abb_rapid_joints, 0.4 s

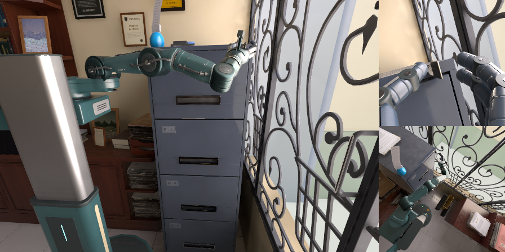R joints 83 23 77 34 120 90 -10, 120 -680 1422, 78 -42 47, -36 -91 -22, 28, tips 0 -22 122, 10 21 123, -10 21 123. Torso joints 927. Camera -601 -536 1357, 94 9 -33, 9 -100 -2
MoveAbsJ [83.4,23.1,76.7,33.9,120.0,89.5,-9.6], vmax, fine, tool0;
g_MoveTo 27.9;
Set_thumb [0.0,-21.5,122.3];
Set_index [9.7,20.8,123.0];
Set_middle [-9.7,20.8,123.0];
Set_torso [927.0];

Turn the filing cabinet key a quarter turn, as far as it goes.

MoveAbsJ [80.9,23.8,76.3,35.1,120.6,88.6,-11.2], vmax, fine, tool0;
g_MoveTo 18.2;
Set_thumb [0.0,-16.6,122.3];
Set_index [9.7,15.8,123.0];
Set_middle [-9.7,15.8,123.0];
